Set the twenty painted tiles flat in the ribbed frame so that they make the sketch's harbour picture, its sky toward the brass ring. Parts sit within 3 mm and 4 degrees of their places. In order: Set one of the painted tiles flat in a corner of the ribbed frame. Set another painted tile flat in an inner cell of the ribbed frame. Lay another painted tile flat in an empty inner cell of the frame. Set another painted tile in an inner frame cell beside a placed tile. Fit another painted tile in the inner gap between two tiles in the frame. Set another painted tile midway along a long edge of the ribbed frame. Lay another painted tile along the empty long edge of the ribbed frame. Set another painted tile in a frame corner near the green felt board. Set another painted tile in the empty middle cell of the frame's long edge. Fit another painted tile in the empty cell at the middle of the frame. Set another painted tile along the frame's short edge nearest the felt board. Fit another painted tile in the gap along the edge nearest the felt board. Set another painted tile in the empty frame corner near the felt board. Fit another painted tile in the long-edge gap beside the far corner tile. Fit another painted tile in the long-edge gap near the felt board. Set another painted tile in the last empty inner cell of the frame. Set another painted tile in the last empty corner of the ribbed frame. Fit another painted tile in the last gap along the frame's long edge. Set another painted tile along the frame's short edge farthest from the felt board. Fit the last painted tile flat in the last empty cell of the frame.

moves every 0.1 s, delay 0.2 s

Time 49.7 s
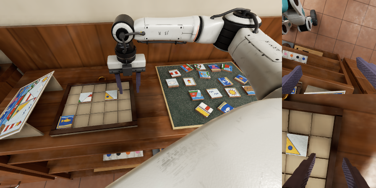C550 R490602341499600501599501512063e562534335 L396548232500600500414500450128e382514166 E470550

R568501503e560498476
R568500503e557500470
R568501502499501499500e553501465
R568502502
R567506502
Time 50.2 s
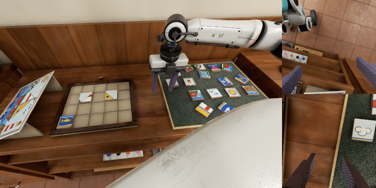C550 R527602343499600501599501512063e597534323 L396548232500600500414500450128e382514166 E470550

R565508503
R556509503
R545509502
R529507501
R515504500
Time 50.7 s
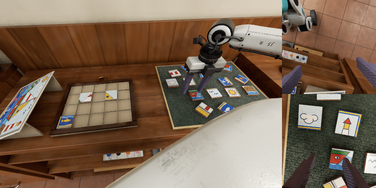C550 R561606344499600500599501511063e620534300 L396548232500600500414500450128e382514166 E470550

hold
R501500500500500499500
hold
hold
R499504500
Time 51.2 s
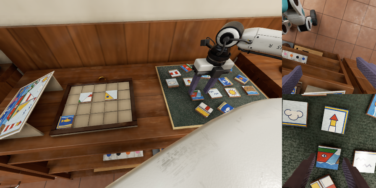C550 R567607344500600500599500511063e623534294 L396548232500600500414500450128e382514166 E470550

R499508499
R499509499
R500508499
R500505500
R500502501500500500460
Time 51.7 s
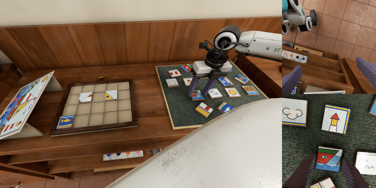C550 R567610344500600500599500511063e623534295 L396548232500600500414500450128e382514166 E470550

R500501500500500500460
R500501500500500500460
R500500500
hold
R500500500500500500490
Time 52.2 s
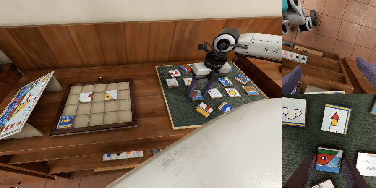C550 R567612344500600500599500511055e623534295 L396548232500600500414500450128e382514166 E470550

R500499500500500500490
R500496500500500500490
R499493500
R497488499
R492484499
R479485497
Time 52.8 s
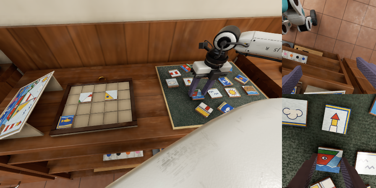C550 R566610344500600500599500511055e623534295 L396548232500600500414500450128e382514166 E470550

R465488495
R452493493
R443497491
R439500490e464499540 Le500501500
R439500490e459497539
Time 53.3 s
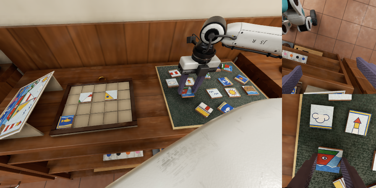C550 R549603341501600500599499511055e617535304 L396548232500600500414500450128e382514166 E470550

R439499491500499501500e455497536
R439500490
R439500490
R439500490
R439501490
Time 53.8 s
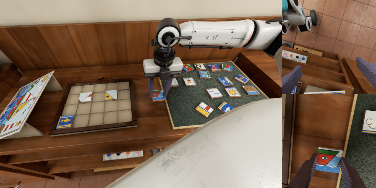C550 R519603336501600500599499512055e592534325 L396547232500600500414500450128e382514166 E470550

R439501491
R439503491e440499509
R441504491
R448505492
R459505493500499501500
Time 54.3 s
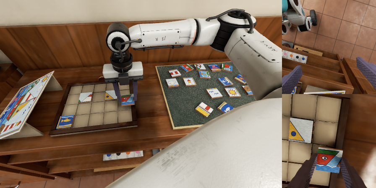C550 R482604330501600499599499512055e560535335 L396547232500600500414500450128e382514166 E470550

R474504496
R487502499
hold
R499500500
R500500500
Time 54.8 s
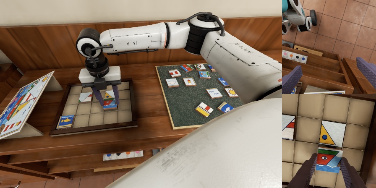C550 R466606328500600499599500513055e541536334 L396548232500600500414500450128e382514166 E470550

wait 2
R500503500
R500507500
R500509500
R500509500
R500506500
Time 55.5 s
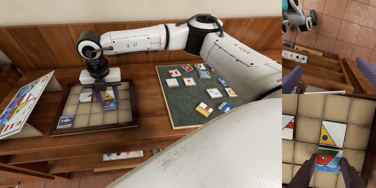C550 R466608328500600499599500513055e541537334 L396548232500600500414500450128e382514166 E470550

R500502500500500500510
R500500500500500500508
hold
hold
hold
hold
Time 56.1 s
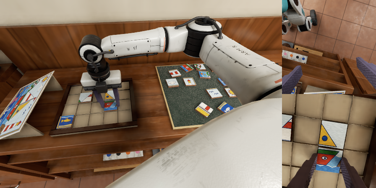C550 R466610328500600499599500513058e541538334 L396548232500600500414500450128e382514166 E470550

hold
R501497500
R503493500
R511487500500503500500
R522484500500506500500
R539485501500510500500
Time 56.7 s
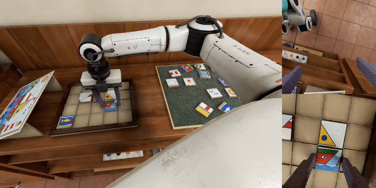C550 R467609328500600499599500513063e541537334 L396548232500600500414500450128e382514166 E470550

R554488501500514500500
R563493500500516500500
R566498498500517499500
R568500497499518499500
R569501497499518499500
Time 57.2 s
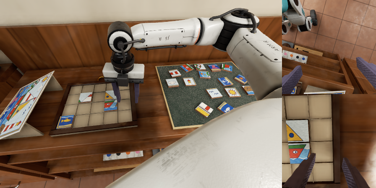C550 R486602328499600500600501495063e565534334 L396548232500600500414500450128e382514166 E470550

R569501497499518499500
R568501496500518499500
R568501495500518499500
R569502495499518499500
R569506494499518499500
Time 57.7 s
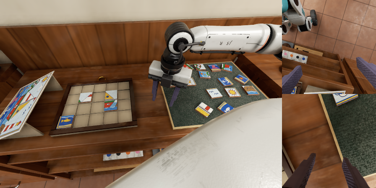C550 R526602327499600500591501459063e602535319 L396548232500600500414500450128e382514166 E470550

R566509494500518499500e541499436
R557509494500516499500e529501443
R545509495500512499500e519500455
R529506497500508499500e510499472
R515503499500504499500e504500487
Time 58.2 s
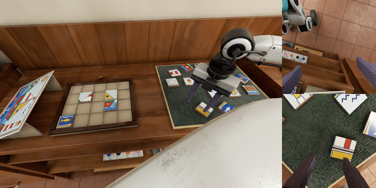C550 R561604324499600500573501432063e627534286 L396547232500600500414500450128e382514166 E470550

hold
R501501500
hold
hold
R500504500
R499508501499500500500
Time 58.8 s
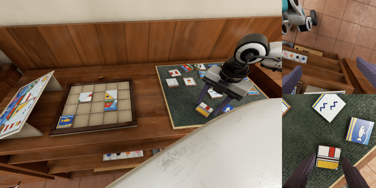C550 R570607323500600500568500426063e630534278 L396547232500600500414500450128e382514166 E470550

R499509501
R500508501
R500505500
R500503500500500500460
R500501500500500500460
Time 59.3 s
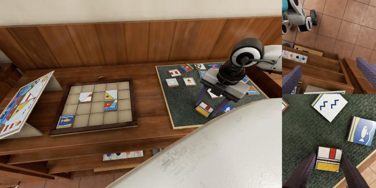C550 R570610323500600499568499426063e629534279 L396547232500600500414500450128e382514166 E470550

R500500500500500500460
hold
R500500500500500500460
R500500500500500500490
R500499500500500500490
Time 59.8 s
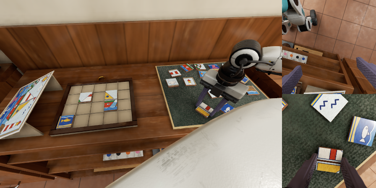C550 R570611323500600499568499426055e629533279 L396547232500600500414500450128e382514166 E470550

R500497500500500500490
R499493500
R497488501500498500500
R492484502500495500500
R478485503500487500500
R463488505500478500500
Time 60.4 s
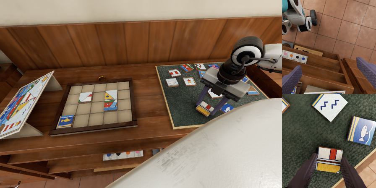C550 R569608323500600500568500427055e629534279 L396547232500600500414500450128e382514166 E470550

R449493508500469500500
R440498510500464500500
R436500510500462500500
R435500509500461501500e450499556
R435500509500461501500e446497549
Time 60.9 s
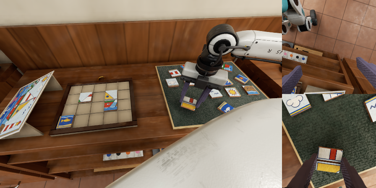C550 R547603326501600500594499465055e618534303 L396547232500600500414500450128e382514166 E470550

R435499510501461501500e442498542
R436500510500461501500e440500534
R435500510500461501500e440499526
R435500510500461501500e440498520
R435499510501461501500
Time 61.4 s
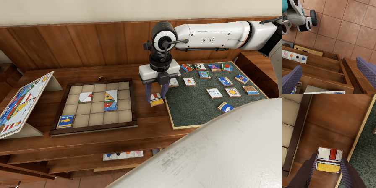C550 R515603331502600500595499531055e586534328 L396547232500600500414500450128e382514166 E470550

R435500510501462501500
R436501511500462502500
R436503511500461502500
R438505510501462501500
R446506509501467501500
